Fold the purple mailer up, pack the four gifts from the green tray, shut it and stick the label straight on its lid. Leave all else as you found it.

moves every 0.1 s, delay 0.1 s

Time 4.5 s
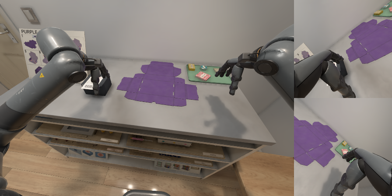C545 R578573343500600500506500600096t517487622i529606624m506607625r482607621e618576257 L446577350500600500495500400096t517513622i529394623m506393625r482393621e384579278

hold
R500498500 L500498500
R500493500e500493500 L500493500e500493500
R500486500e500486499 L500486500e500486499
R500480499e500480499 L500480499e500480499
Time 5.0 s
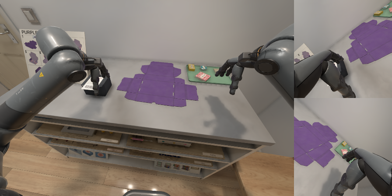C546 R578573343500600499506501600096t517487622i529606624m506607625r482607621e618577257 L446577350500600500495500400096t517513622i529394623m506393625r482393621e384580278

R500476499e500477501 L500476499e500477501
R500472500e500475503 L500473500e500476503
R500475500e500477502 L500475500e501478502
R500479500e500479500 L500478500e500479500
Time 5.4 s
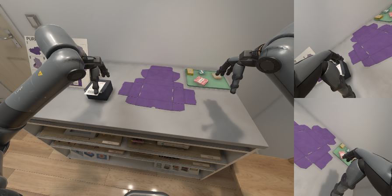C545 R578571343500600500506500600096t517487622i529606624m506607625r482607621e618577257 L446575350500600500495500400096t517513622i529394623m506393625r482393621e384580279

R500480500e500480499 L500479500e500479499
R500478500e500478500 L500478500e500478500
R500478500e500478500 L500478500e500478500
R500478500e500478500 L500478500e500478500
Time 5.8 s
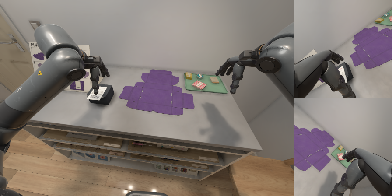C545 R578572343500600500506500600096t517487622i529606624m506607625r482607621e618577257 L446575350500600500495500400096t517513622i529394623m506393625r482393621e384580279

R500478500e500478500 L500478500e500478500
R500478500e500478500 L500478500e500478500
R500479500e500479500 L500479500e500478500
R500480500e500480499 L500480500e499479499
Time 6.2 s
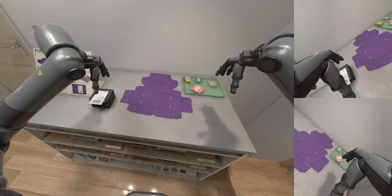C545 R578572343500600499506501600096t517487622i529606624m506607625r482607621e618577257 L446575350500600500495500400096t517513622i529394623m506393625r482393621e384580279

R500485500e500482497 L500485500e499482497
R500491500e500488497 L500491500e499488497
hold
hold
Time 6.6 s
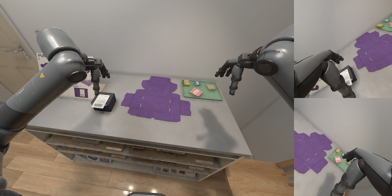C545 R578574344500600500506500600096t517487622i529606623m506607625r482607621e618577257 L446577350500600500495500400096t517513622i529394623m506393625r482393621e384579278

L500500500
R500499500
hold
B500500496
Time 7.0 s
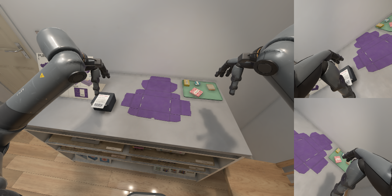C546 R578574343500600499506501600096t517487622i529606623m506607625r482607621e618576256 L446577350500600500495500400096t517513622i529394623m506393625r482393621e384579278

B500500484
B500500470
R502500499 B500500464
B500500475
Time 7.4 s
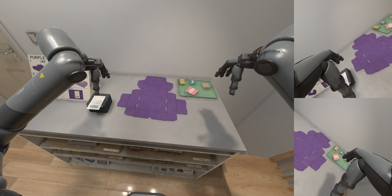C546 R578573343500600499506501600096t517487622i529606623m506607625r482607621e618576258 L446577350500600500495500400096t517513622i529394623m506393625r482393621e384579276

hold
R497499501
hold
hold
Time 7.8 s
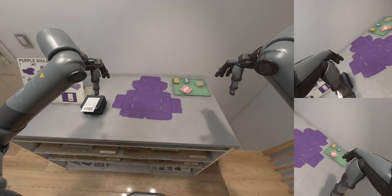C545 R578573344500600500506500600096t517487622i529606623m506607625r482607621e618576256 L446577350500600500495500400096t517513622i529394623m506393625r482393621e384579278

hold
hold
hold
hold
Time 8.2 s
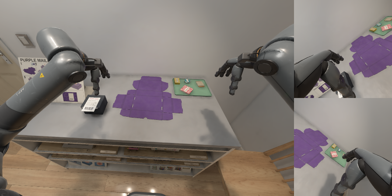C545 R578573344500600500506501600096t517487622i529606623m506607625r482607621e617576257 L446577350500600500495500400096t517513622i529394623m506393625r482393621e384579278

hold
R492515513498500499500t500505501i499495501m500494500r500495500 L501516514498501501500
R486531525497499499500t500511502i499489501m500489500r501489500 L502532529496503502500
R483539533496499499500i499489501m500488500r501488500 L502540537495504502500
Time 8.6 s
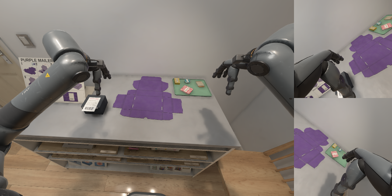C545 R576577347500600498506502600096t517490623i529602624m506604625r482604621e617576259 L446581354499600498494498400096t517513622i529394623m506393625r482393621e384579280

R482539533496499499500t500512500i499488500m500488500r501489500 L502541537495504502500
R482538531496499499500t500511500i499488500m500488500r501488500 L502540535495503502500
R482537529497499499500t500510500i499490500m500489500r501489500 L502538533495503502500
R482537530497499499500t500505500i500496500m500495500r500495500 L502538534496504502500
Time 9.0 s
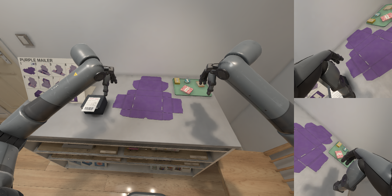C546 R569594360502600491505509599065t517505624i527586625m506588625r484588621e612579268 L447598368495599490489489401096t517513622i529394623m506393625r482393621e390582284

R482537531497499499500t500504500i500498500m500497500r500497500 L502539535496504502500
R482538531497499498500t500502500i500498500m500499500 L502540536496503502500
R482538531497499498500t500509500i500494500m500497500 L502539535496503502500
R482537531497499499500t500501500i500499500m500499500 L502539534497503502500
